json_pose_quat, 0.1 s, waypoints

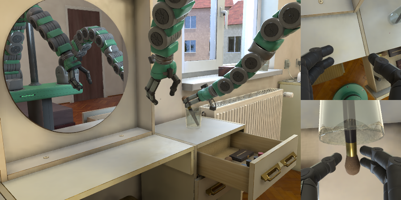R 928 -230 844, 88 4 -48, -5 100 1, 30, tips 0 -24 145, 12 23 146, -12 23 147. L 764 104 940, 37 -31 -88, -22 -95 24, 59, tips 0 39 145, 12 -38 147, -12 -37 147. Camera 68 759 1102, 75 -64 -18, -65 -76 -2
{"right": {"position": [0.928, -0.230, 0.844], "rotation": [0.509, -0.018, 0.860, 0.015], "gripper": 0.030, "thumb": [0.000, -0.024, 0.145], "index": [0.012, 0.023, 0.146], "middle": [-0.012, 0.023, 0.147]}, "left": {"position": [0.764, 0.104, 0.940], "rotation": [0.140, 0.965, -0.085, 0.203], "gripper": 0.059, "thumb": [0.000, 0.039, 0.145], "index": [0.012, -0.038, 0.147], "middle": [-0.012, -0.037, 0.147]}}

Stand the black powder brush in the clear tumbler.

{"right": {"position": [0.921, -0.231, 0.849], "rotation": [0.507, -0.021, 0.861, 0.010], "gripper": 0.042, "thumb": [0.000, -0.033, 0.145], "index": [0.012, 0.032, 0.146], "middle": [-0.012, 0.032, 0.147]}, "left": {"rotation": [0.137, 0.966, -0.080, 0.205], "gripper": 0.060, "index": [0.012, -0.037, 0.147]}}
